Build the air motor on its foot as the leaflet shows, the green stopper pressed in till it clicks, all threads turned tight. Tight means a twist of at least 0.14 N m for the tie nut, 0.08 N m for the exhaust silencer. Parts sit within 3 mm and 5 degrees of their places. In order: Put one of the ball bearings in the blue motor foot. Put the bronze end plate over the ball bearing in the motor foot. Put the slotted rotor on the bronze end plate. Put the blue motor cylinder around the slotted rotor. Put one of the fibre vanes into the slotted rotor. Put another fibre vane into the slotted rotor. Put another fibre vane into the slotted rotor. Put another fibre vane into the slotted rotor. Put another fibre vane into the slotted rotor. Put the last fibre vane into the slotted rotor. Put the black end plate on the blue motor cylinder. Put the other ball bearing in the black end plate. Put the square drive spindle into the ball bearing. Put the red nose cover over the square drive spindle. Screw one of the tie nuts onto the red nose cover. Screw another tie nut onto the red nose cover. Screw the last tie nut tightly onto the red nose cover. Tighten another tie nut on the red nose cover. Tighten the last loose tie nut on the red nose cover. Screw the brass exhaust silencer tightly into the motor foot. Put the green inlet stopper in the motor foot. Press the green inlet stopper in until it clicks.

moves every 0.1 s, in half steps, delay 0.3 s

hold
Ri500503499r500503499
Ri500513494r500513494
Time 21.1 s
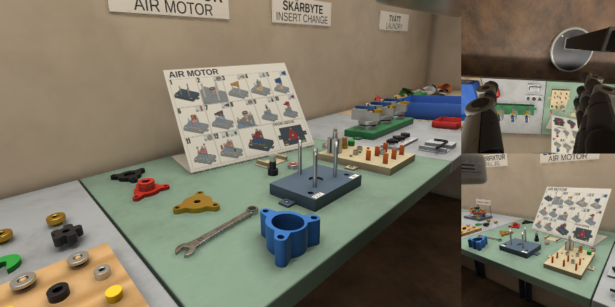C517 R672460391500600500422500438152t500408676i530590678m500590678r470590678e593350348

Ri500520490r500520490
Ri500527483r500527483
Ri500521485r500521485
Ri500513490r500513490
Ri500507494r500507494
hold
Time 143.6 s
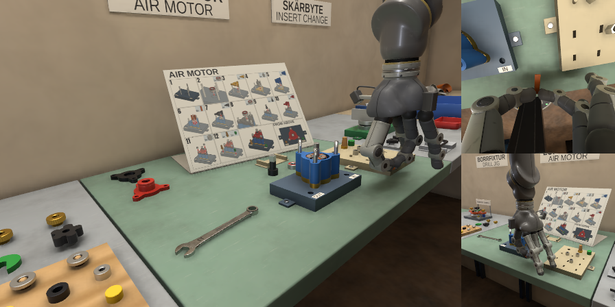C517 R578552383502600501590498542002t500484658i530597676m500510660r470597676e578386368

R480482504500474477500e414492461
R473476503500470470500e406492452
R475472506495460465500e401498444
R472470507492450461500e403504443
R471470505487446459500e416510449
R471470505482446460500e430516459
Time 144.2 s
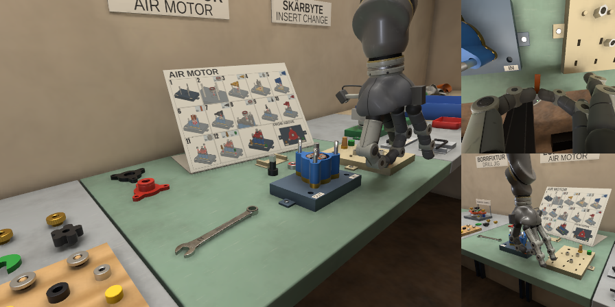C517 R574549383515599502582487556002t500484658i530596676m500510660r470597676e565384362

R473472505480448461500e445522470
R473472505475448462500
R473474505471452460500
R471474505470454460500
R469478504469456472500
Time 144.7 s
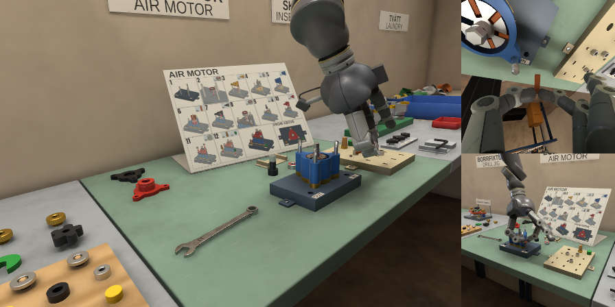C517 R568541385547588505538475589002t500484658i530596676m500510660r470597676e545387350

R469482504469462487500
R482490504479478495500
hold
hold
hold
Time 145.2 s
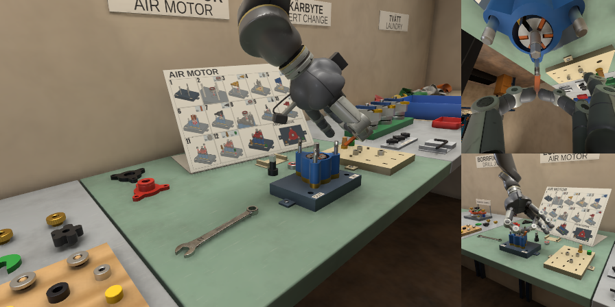C517 R560534387567574507492497600002t500484658i530595676m500510660r470597676e538393348

hold
hold
R494500500
R490498499499500502500
R488496498499500508500t500506497i500499500m500493497r500499500
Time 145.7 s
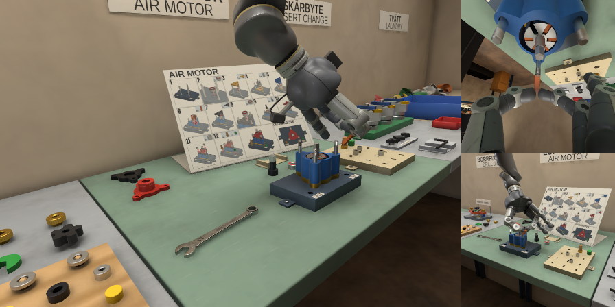C517 R559534387567574507489501599002t500484658i530595676m500510660r470597676e538393348

R490494499498500516500
R494492500498500518500
R494492500498500518500r500499500
R494494500497500520500
R494494498497500520500
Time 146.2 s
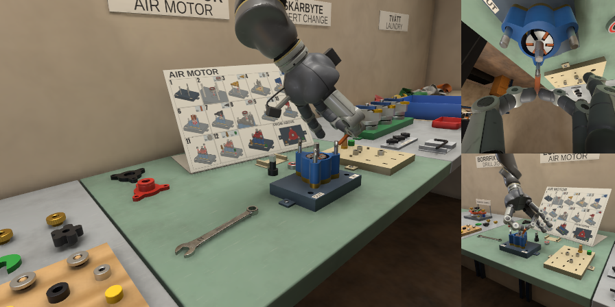C517 R556533387561579506489500599002t500485658i530594676m500510661r470596676e540390348

R494492500497500520500
R494494500497500520500
R494496500497500520500
R494496500498502518500
R494496498498502518500
